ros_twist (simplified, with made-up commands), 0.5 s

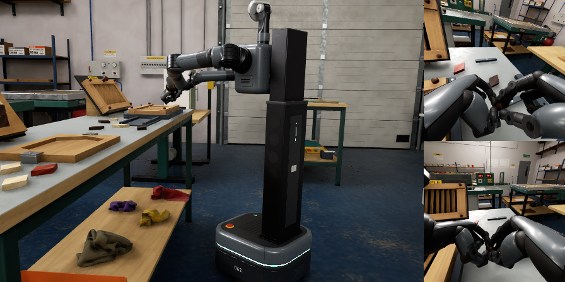R 756 17 941, -5 60 -80, 98 18 8, 6, tips 13 34 124, 24 58 125, 6 55 124, -13 40 61. L 758 33 912, 18 -69 -70, -84 -48 25, 0, tips 17 -36 108, 24 -50 109, 6 -44 65, -13 -42 58. Base. Camera -1088 1546 1051, 69 -71 -17, -72 -70 2

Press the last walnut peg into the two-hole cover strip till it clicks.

right_twist: {linear: {x: 0.000, y: 0.000, z: 0.000}, angular: {x: 0.00, y: 0.00, z: 0.00}}
right_gripper: {position: 0.000}
right_thumb: {thumb_x: 0.000, thumb_y: 0.000, thumb_z: 0.000}
right_index: {index_x: 0.000, index_y: 0.000, index_z: 0.000}
right_middle: {middle_x: 0.000, middle_y: 0.000, middle_z: 0.000}
right_ring: {ring_x: 0.000, ring_y: 0.002, ring_z: -0.007}
left_twist: {linear: {x: 0.000, y: 0.000, z: 0.000}, angular: {x: 0.00, y: 0.00, z: 0.00}}
left_gripper: {position: 0.000}
left_thumb: {thumb_x: -0.006, thumb_y: 0.011, thumb_z: 0.001}
left_index: {index_x: 0.000, index_y: -0.014, index_z: 0.005}
left_middle: {middle_x: 0.000, middle_y: 0.000, middle_z: 0.000}
left_ring: {ring_x: 0.000, ring_y: 0.000, ring_z: 0.000}
cmd_vel: {linear: {x: 0.000, y: 0.000}, angular: {z: 0.000}}
